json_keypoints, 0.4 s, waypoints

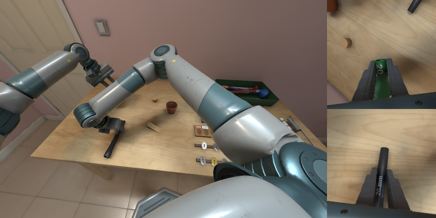R 556 36 18, 33 -22 -92, -55 -83 0, 20. L 725 -26 145, 0 -41 -91, -13 90 -41, 23. Base. Head -26 46. Camera 129 -34 547, 62 -30 -72, -43 -90 0
{"right": {"points": [515.7, 62.4, 127.6, 566.8, 52.5, 17.7, 544.8, 19.1, 17.8]}, "left": {"points": [724.3, 23.6, 254.5, 721.9, -6.7, 136.4, 727.7, -45.2, 154.0]}, "base": [0.0, 0.0, 0.000], "head": [-0.450, 0.798]}

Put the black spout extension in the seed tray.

{"right": {"points": [543.6, -43.0, 224.8, 588.3, -31.7, 113.5, 581.9, -50.9, 110.9]}, "left": {"points": [769.7, -69.6, 264.1, 759.1, -118.8, 154.7, 761.6, -136.3, 164.2]}, "base": [0.1, 0.0, 0.000]}
